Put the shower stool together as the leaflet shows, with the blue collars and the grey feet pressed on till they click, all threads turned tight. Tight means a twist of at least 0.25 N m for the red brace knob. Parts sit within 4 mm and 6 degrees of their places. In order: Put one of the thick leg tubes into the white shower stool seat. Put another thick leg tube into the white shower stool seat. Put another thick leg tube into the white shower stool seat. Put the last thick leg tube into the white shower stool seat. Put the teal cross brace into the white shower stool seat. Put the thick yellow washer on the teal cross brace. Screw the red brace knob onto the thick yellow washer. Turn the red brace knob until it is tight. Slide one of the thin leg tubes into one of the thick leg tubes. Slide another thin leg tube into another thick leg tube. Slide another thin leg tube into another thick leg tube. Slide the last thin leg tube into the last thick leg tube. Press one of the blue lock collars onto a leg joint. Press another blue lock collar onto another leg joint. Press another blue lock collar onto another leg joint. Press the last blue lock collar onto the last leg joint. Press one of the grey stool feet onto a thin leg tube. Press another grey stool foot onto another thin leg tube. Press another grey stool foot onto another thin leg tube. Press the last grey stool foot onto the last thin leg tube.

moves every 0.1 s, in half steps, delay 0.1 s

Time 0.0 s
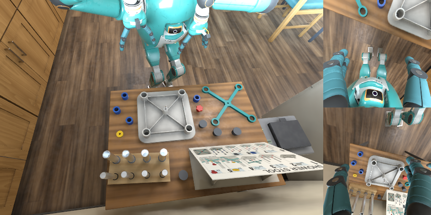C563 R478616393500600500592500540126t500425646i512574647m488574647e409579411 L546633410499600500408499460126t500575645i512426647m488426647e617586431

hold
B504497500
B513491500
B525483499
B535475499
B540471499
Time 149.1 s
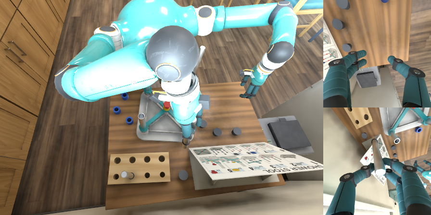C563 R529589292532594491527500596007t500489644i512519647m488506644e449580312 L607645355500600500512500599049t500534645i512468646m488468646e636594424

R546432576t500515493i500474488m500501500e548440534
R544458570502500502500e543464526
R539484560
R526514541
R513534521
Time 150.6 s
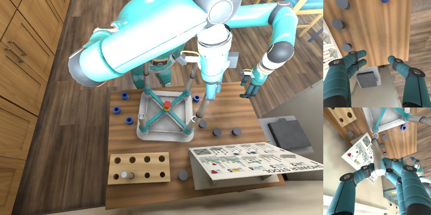C563 R541585312529595494528498596007t500489644i512519647m488507644e461571317 L607645355500600500512500599049t500534645i512468646m488468646e636594424

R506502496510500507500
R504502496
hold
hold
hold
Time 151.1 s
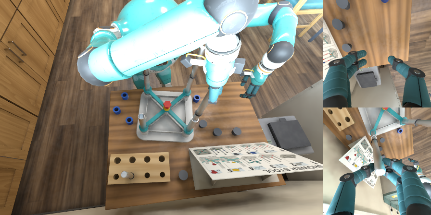C563 R542585312525597500528493596007t500489644i512519647m488507644e465571318 L607645355500600500512500599049t500534645i512468646m488468646e636594424

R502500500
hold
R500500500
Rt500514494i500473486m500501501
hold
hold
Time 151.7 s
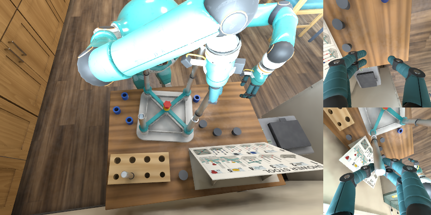C563 R543585312525597500528493596007t500489644i512519647m488507644e465571318 L607645355500600500512500599049t500534645i512468646m488468646e636594424

R500508500502500500500
R500516500
R500520500
R500522500
R500528500e488510493
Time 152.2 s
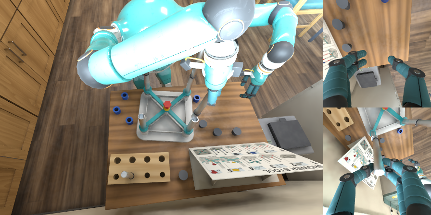C563 R543588312525597500528492596008t500488644i512519647m488508645e464573317 L607645355500600500512500599049t500534645i512468646m488468646e636594424

R500540498i500476490m500492495
R502550496
R502550498
R500544498t500516492i500476489m500499499
R500528498t500512494i500494500m500496499
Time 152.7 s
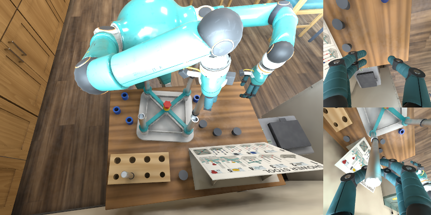C563 R543597312525597501528492596000t500495642i512504641m488502641e462577315 L607645355500600500512500599049t500534645i512468646m488468646e636594424

R500512500t500511495i500497501
R500504502t500493503i500511506m500508504
Rt500491504i500508505m500507505
Ri500507504
Rt500496502m500503502
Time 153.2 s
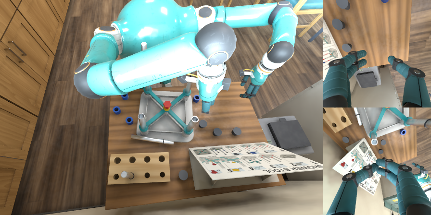C563 R543601312525597500528492596000t500492643i512508644m488507645e461579313 L607645355500600500512500599049t500534645i512468646m488468646e636594424

hold
hold
hold
hold
R484508495498498500500t500496500i500504500m500504500
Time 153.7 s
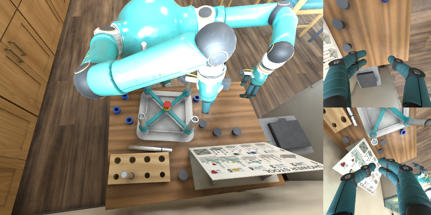C563 R543601312525597500528492596005t500488645i512511646m488510647e461579313 L607645355500600500512500599049t500534645i512468646m488468646e636594424

R461518490494498502500t500490500i500510500m500510500
R433530481490496505500
R411540479488494505500
R395548477486494505500e392526496
R389548478486494505500e386522506
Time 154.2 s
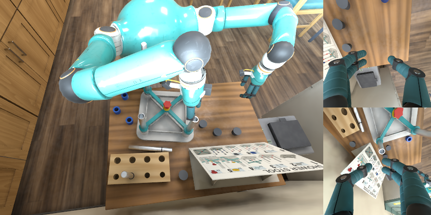C563 R530607308523597495525499597023t500479645i512519646m488519647e448583311 L607645355500600500512500599049t500534645i512468646m488468646e636594424

R387546482488494505500e387522516
R387544486490494505500e385524526
R385544490490496505500e388520538
R386546496492496504500e385516552
R388550502494496502500
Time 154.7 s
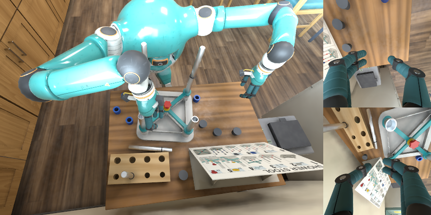C563 R499619303521597485520511597025t500479645i512520646m488520647e416589317 L607645355500600500512500599049t500534645i512468646m488468646e636595424

R394558504494496502500
R404572507492496502500
R418588510490494505500
R442602509488492505500
R464614504486490503500
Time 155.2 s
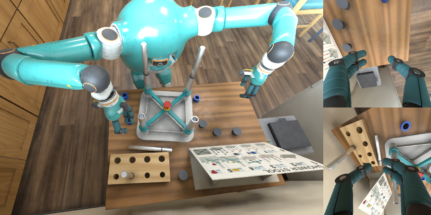C563 R474635303520596479516518597025t500479645i512521646m488520647e389591337 L607645355500600500512500599049t500534645i512468646m488468646e636595424

R484618497488490503500
R497612490490492503500
R507594486492494502500
R509574485494494500500
R507554486496496500500
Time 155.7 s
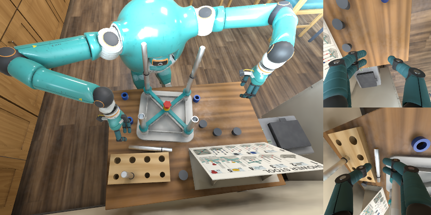C563 R468667302520594471507528596025t500479645i512521646m488520647e386594339 L607645355500600500512500599049t500534645i512468646m488468646e636595424

R505538488496498500500
R506526492
R504516496
R502508498
R500504498
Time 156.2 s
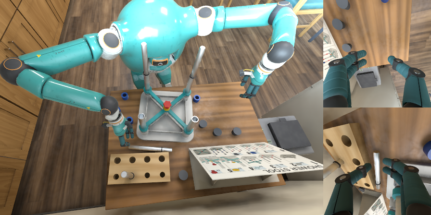C563 R470677299520593469505531595025t500479645i512521646m488520647e388599335 L607645355500600500512500599049t500534645i512468646m488468646e636595424

hold
hold
hold
R506514494
R509528489498502500500e513512481
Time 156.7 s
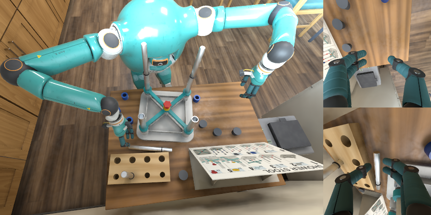C563 R470677299520593469505531595025t500479645i512521646m488520647e388600335 L607645355500600500512500599049t500534645i512468646m488468646e636595424

R509536487
R509532487
R505530490
R504524492
R504522494
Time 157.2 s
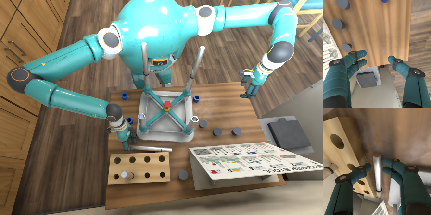C563 R472686296520593468506532595025t500479645i512521646m488520647e392604330 L607645355500600500512500599049t500534645i512468646m488468646e636594424

R504516494
R502508496
hold
hold
Rt500504500i500496500m500496500
Rm500495500
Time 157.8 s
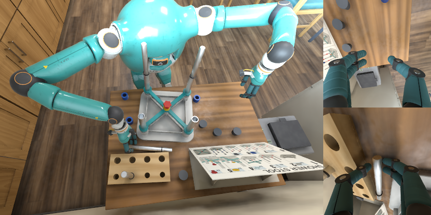C563 R473689295520592468506532595025t500479645i512521646m488520647e393606329 L607645355500600500512500599049t500534645i512468646m488468646e636594424

Rt500504500i500495500m500495500
Rt500504500i500495500m500495500
Rt500504500i500495500m500496500
Rt500501500i500499500m500499500
Rt500503499i500497499m500498499
Rt500507497i500495498m500495498
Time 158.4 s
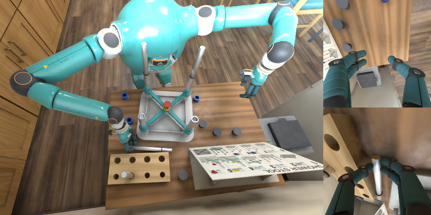C563 R473689295520592468506532595015t500483646i512516647m488514647e393606329 L607645355500600500512500599049t500534645i512468646m488468646e636594424

Rt500510496i500493497m500493497
Rt500509496m500494498
Rt500509497i500492497m500494498
Ri500492497
hold
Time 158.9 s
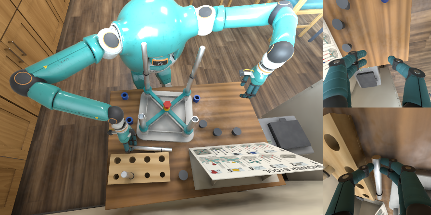C563 R473689295520592468506532595012t500485645i512515646m488513646e393606329 L607645355500600500512500599049t500534645i512468646m488468646e636594424

hold
R488500505
R474500507
R467500512
R467498516502500502500
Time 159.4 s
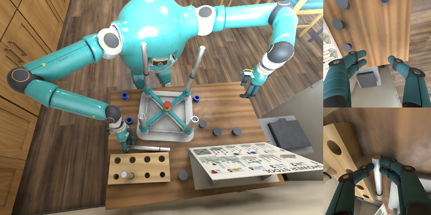C563 R470688296520592468506532595012t500485645i512515646m488512646e391605331 L607645355500600500512500599049t500534645i512468646m488468646e636594424

R467498516512500499500
R467500514524500499500t500505498i500494498m500498500
R462502508534500498500t500501500i500498500m500501501
R464504504538500496500i500499500
R468504502530500496500
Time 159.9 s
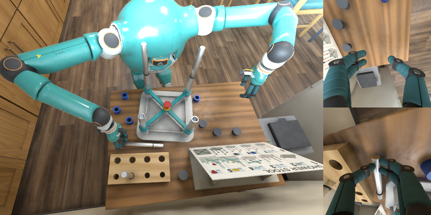C563 R460688299521597485506514599007t500487644i512512645m488510646e387599337 L607645355500600500512500599049t500534645i512468646m488468646e636594424

R474504499520498499500m500499499
R484506501
R492506500504500500500
hold
Rt500502499
